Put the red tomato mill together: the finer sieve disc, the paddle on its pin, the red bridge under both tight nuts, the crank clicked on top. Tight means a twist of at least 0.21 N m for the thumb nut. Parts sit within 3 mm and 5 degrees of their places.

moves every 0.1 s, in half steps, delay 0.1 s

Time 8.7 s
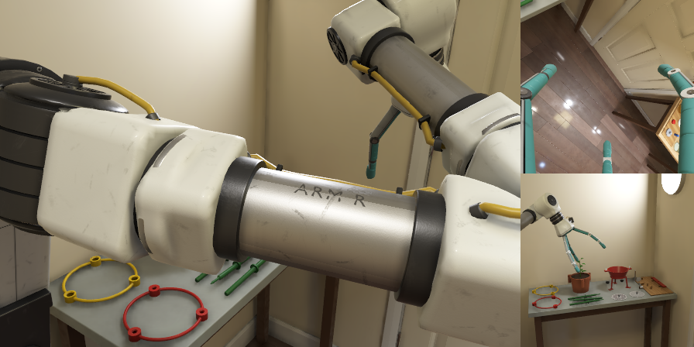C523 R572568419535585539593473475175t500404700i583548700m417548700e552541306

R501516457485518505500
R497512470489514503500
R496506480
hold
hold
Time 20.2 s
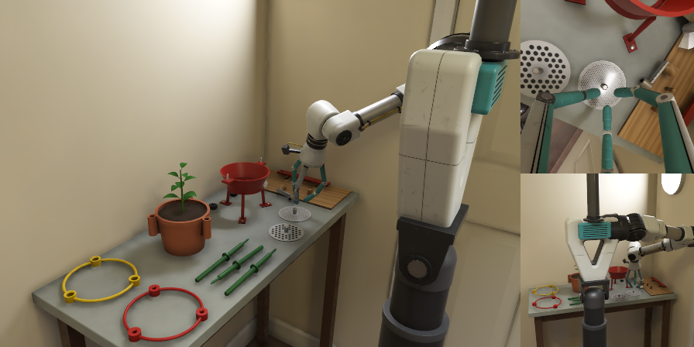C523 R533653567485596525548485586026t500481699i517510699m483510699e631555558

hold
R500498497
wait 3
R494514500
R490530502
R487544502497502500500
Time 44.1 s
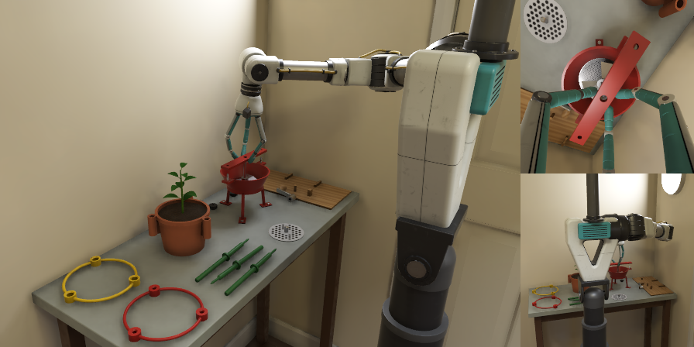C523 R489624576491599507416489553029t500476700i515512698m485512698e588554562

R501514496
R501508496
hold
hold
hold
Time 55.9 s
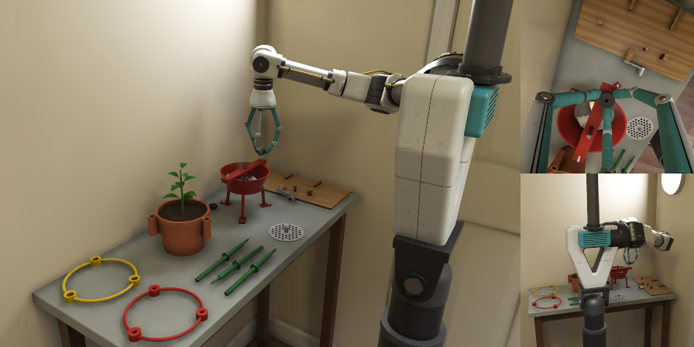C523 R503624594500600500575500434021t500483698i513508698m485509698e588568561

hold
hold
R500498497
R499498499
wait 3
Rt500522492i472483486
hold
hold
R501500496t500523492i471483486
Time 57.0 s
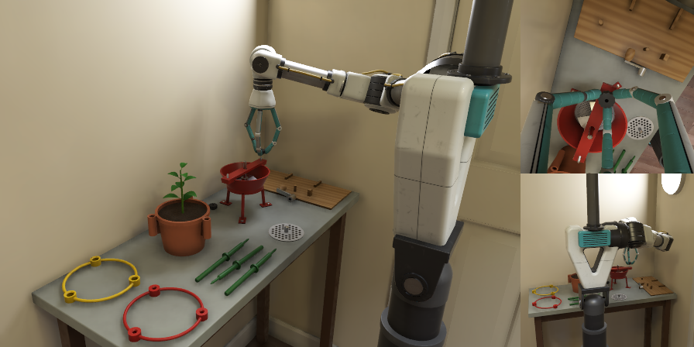C523 R503625594500600500575500434021t500483698i513508698m485509698e587568561

R501504496
R501510496
R503512497
R503514497
R503514497
R501512496
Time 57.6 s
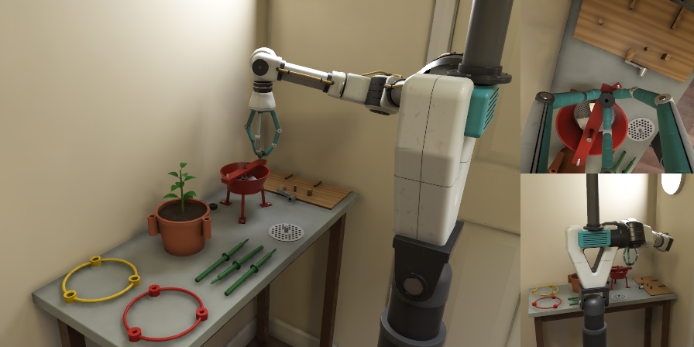C523 R503627594500600500575500434021t500483698i513508698m485509698e588569561

R501508496
R500504497
hold
hold
R501498496500546500500
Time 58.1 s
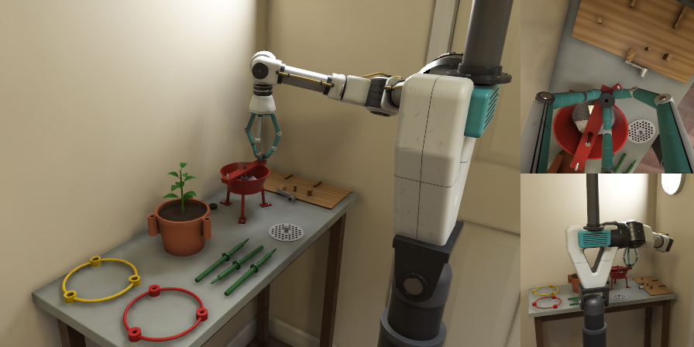C523 R503629594500600500575500434021t500483698i513508698m485509698e588570560

R501498496500592500500
R501498496500632500500
R501500496500648500500
R501500496500654500500
R501500496500656500500
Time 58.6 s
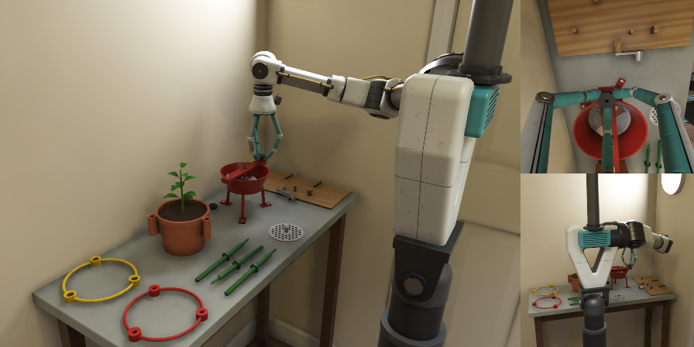C523 R503629594500600500529500404021t500483698i514508698m486509698e587572560

R501500496500656500500m531478484
R501500496500656500500
R500500497500656500500e490516493
R500500497499656499500e496500499
R500500497499656499500
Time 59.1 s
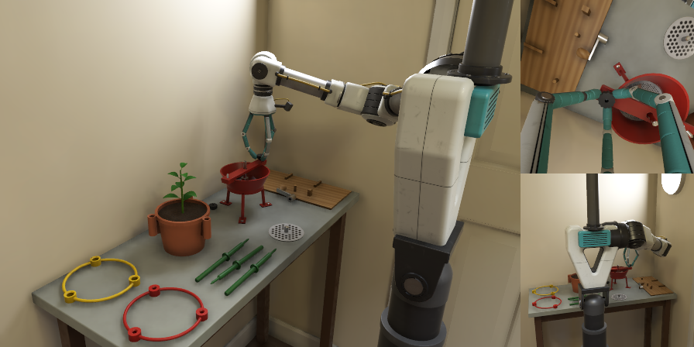C523 R503629593499600500432500427021t500483698i514508698m485509698e586577558

R500500497499656499500e496500499
R501500496500656500500e499498501
R501500496500656500500
R501500496500656500500e499502499
R500500497500656500500e499496501
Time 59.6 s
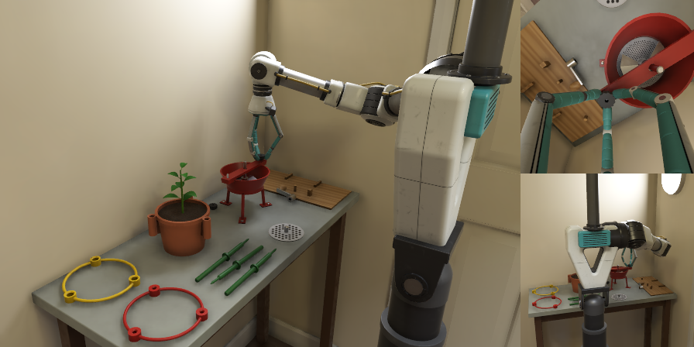C523 R502629594500600500402500522021t500483698i514508698m485509698e586576558

R500500497500656500500
R500500497500656500500t499522492
R500500497500656500500e497500500
R500500497500656500500
R501498496500656500500i470483486m531477483e499502499
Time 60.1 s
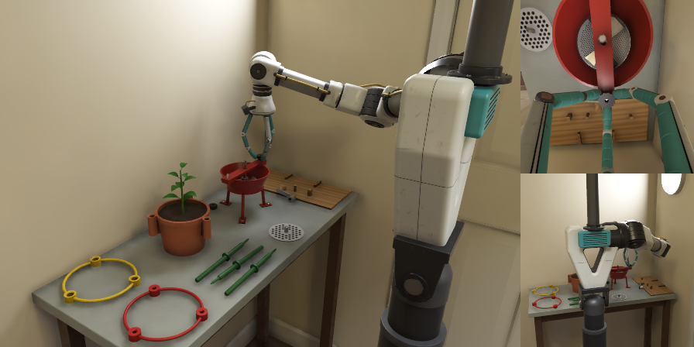C523 R502629594500600500470500595021t500483698i513508698m485509698e585577558

R501500496500656500500e501496501
R501500496500656500500
R501498496500656500500e500504497
R501500496500656500500
R501500496500648500500
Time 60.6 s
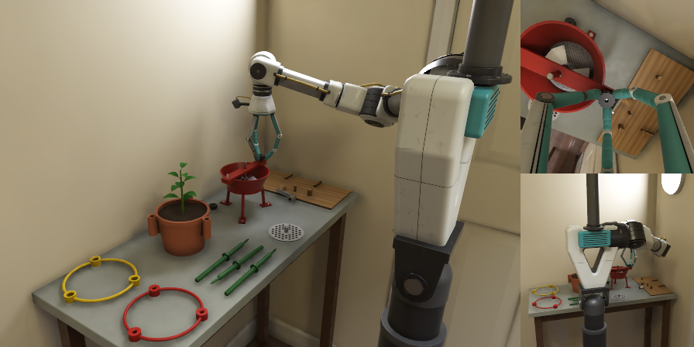C523 R503629594500600500567500574021t500483698i514508698m485508698e585577558

R501500496500610500500
hold
hold
hold
hold
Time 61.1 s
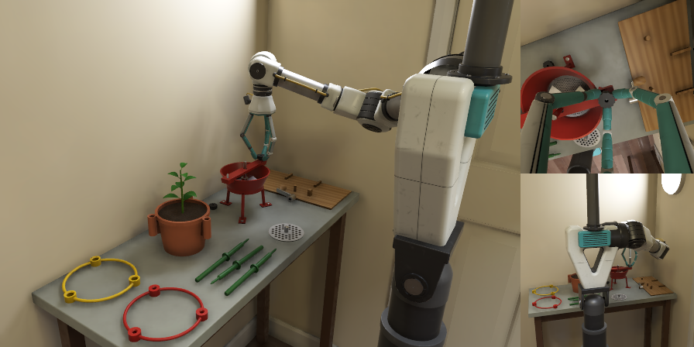C523 R503629594500600500599500515021t500482698i513508698m485508698e583580556

hold
Rt499518494i477487490m525482488
Rt500506498i492495497m509494497
Rt500499500i501500500m499500500
Rt500499500i501501500m499501500
Rt500499500i501501500m499501500
Rt500498500i501501500m498501500
R500498497501500501500t500496500i503502500m497501500
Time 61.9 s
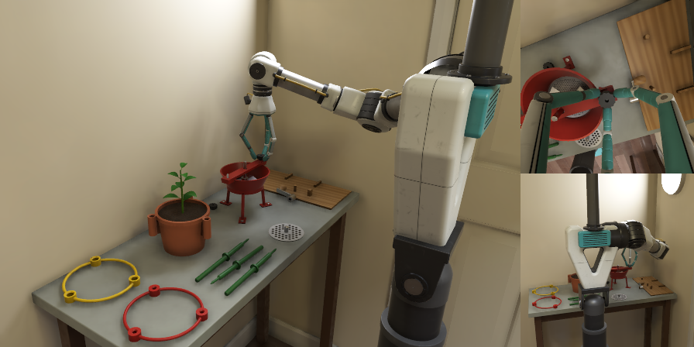C523 R503630594500600499599500514026t500480698i516510698m483510698e583580556

Rm497501500
Rt500499500i504502500m497501500
Rt500499501i504502501m497502501
R501496496500492500500t500498501
R501496496500456500500
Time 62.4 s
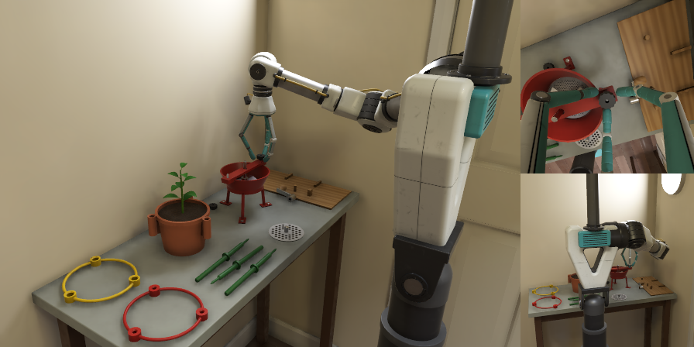C523 R502630594500600500599500514035t500477698i521512699m479512699e584580556

R501496496500412500500t500498500m499501500
R501496499500376500500i501500500e511474512
R500494497500358500500
R501494499500350500500t500500501
R501496496500346500500
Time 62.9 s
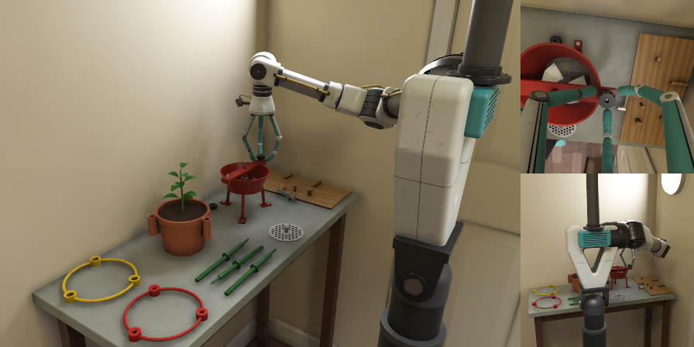C523 R502630594500600500577500563040t500474699i522513699m477513699e585577558

R501496496500346500500
R501496496500344500500
R501496499500346500500e509476508
R503496497500344500500
R501496496500344500500
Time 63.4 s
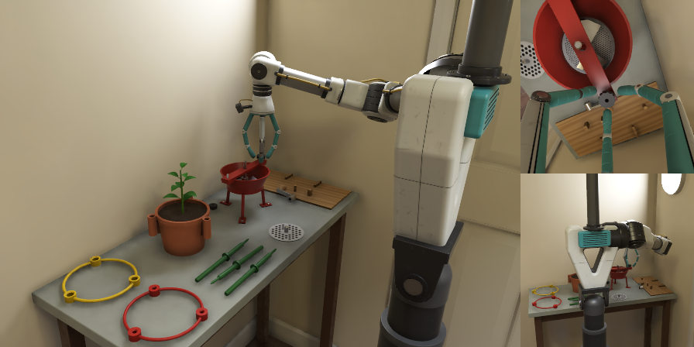C523 R502629594500600500485500599040t500474700i523513699m477513699e587573559

R501496496500344500500
R501496496500346500500
R500496497500346500500
R500496497500346500500
R500496497500344500500e503480505
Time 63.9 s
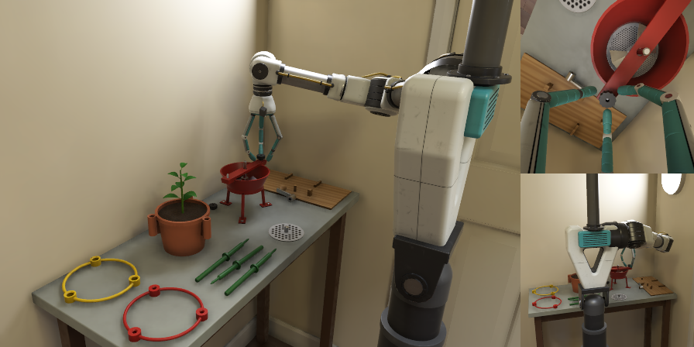C523 R503629594500600500407500538040t500474700i523513699m477513699e588570561

R501496496500344500500
R503496497500344500500
R501496496500344500500
R501496496500344500500
R500496497500344500500
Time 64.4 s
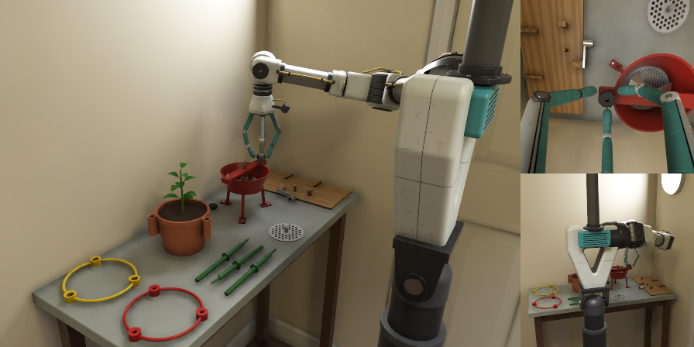C523 R503629594500600500421500439040t500474700i523513699m477513699e589567562

R500494497500346500500
R501496496500346500500e503486503
R501496496500346500500
R501496496501344501500
R500496497501352501500t500504500i498499500m502499500
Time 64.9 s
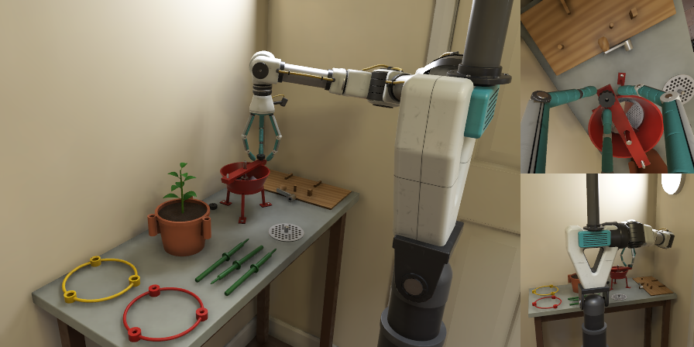C523 R503629594500600499512499401040t500474700i523513699m477513699e589564562

R501496496500388500500t500506500i496498500m504498500
R503496497500432500500t500506500i496498500m504498500
R503496497500468500500t500505500i496498500m504497500
R500496497500486500500i496498500m504497500
Rt500504499i497498499m503498499
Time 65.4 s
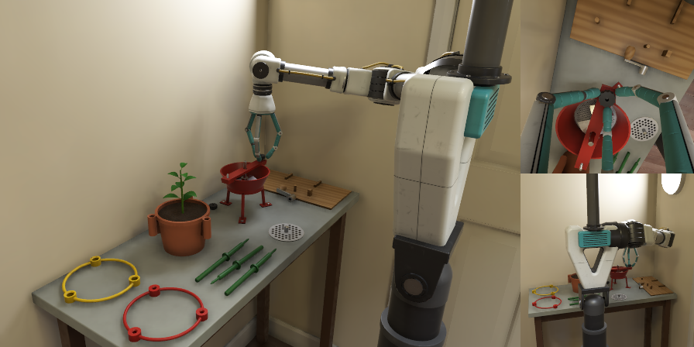C523 R503629594500600500573500432029t500481700i518511699m482511699e589563562

R501496496500496500500t500510496i490494496m509495496
Rt500515495i484491494m516491494
R501496496
Rt500516494i481489492m518490493
hold
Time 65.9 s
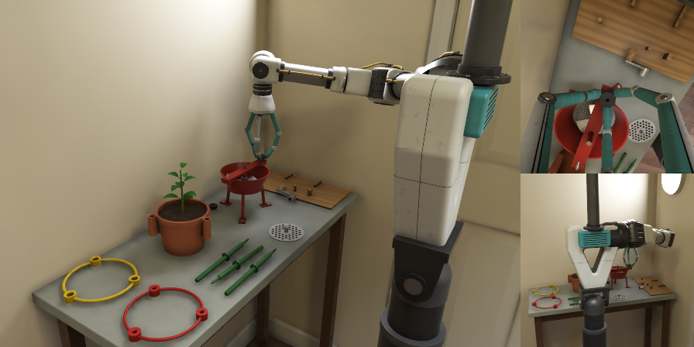C523 R502629594500600500575500434022t500483699i516509698m485508698e589563562

hold
R501496496500546500500t500516494i480489492m519489492
R501496496500592500500t500518494i478488491m521488491e499502499
R501496496500632500500i476488491m522487491
R501496496500648500500t500519494i475488490
R501496496500652500500
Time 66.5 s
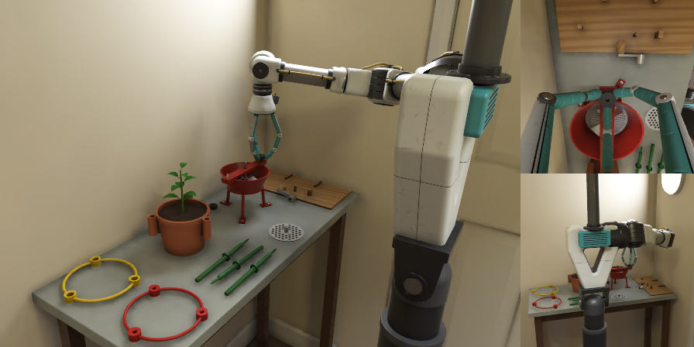C523 R502629594500600499538500408021t500484698i516508698m485509698e589563562

R501496496500654500500i476488490
R501496496501656499500t500518494
R500496494501656499500t500517494i477489491m521488491e493512496
R500496494500656500500
R501496496500656500500
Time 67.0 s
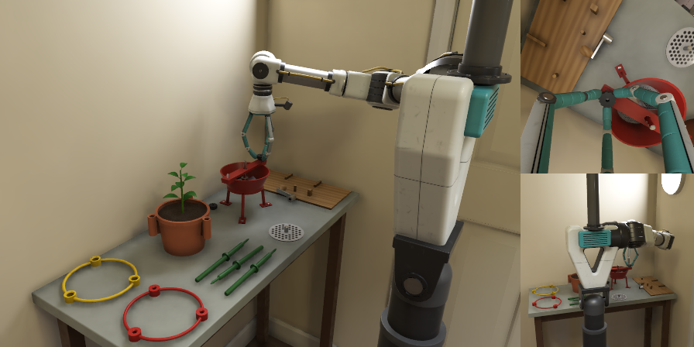C523 R503629594500600500440500420021t500484698i515509698m485508698e589566562

R501496496500656500500
R501496496500656500500e494510497
R500496494500656500500
R500494494500656500500
R500496497500656500500
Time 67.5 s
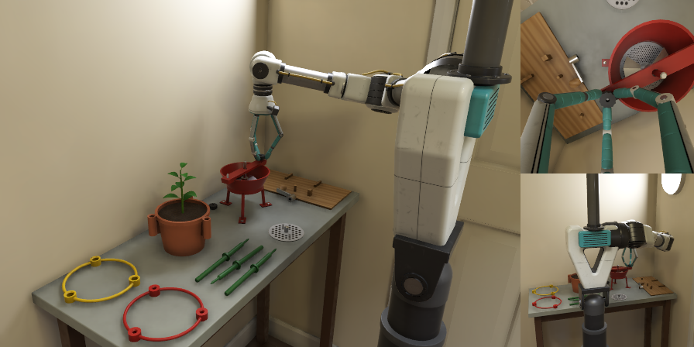C523 R503629594500600500401500511021t500484698i515509698m485509698e588568561

R500496497500656500500
R500496497500656500500
R500496497500656500500e494514495
R500496497500656500500
R500494497500656500500
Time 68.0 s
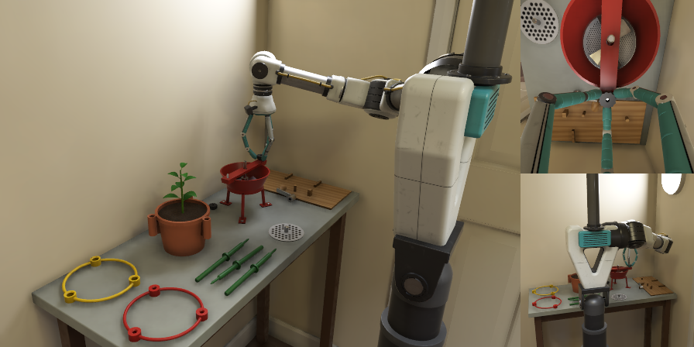C523 R503629594500600500459500591021t500484698i515509698m485508698e587572560

R500496497500656500500
R500496497501656499500
R501496496501658499500e491518492
R501494499500658500500
R503494497500656500500m522489491
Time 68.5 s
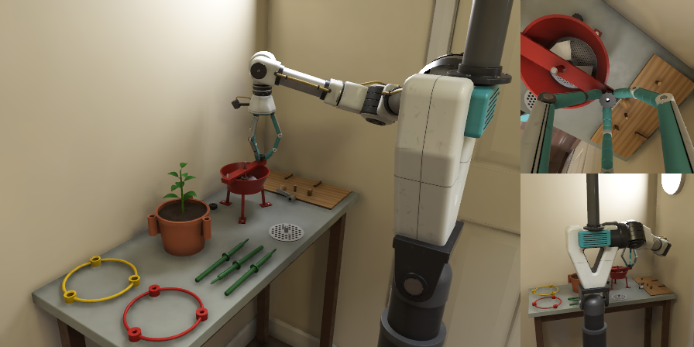C523 R502629594500600500559500581021t500484698i515509698m485509698e586576558

R503496497500648500500
R503496497500610500500
hold
R503496497501528499500
hold
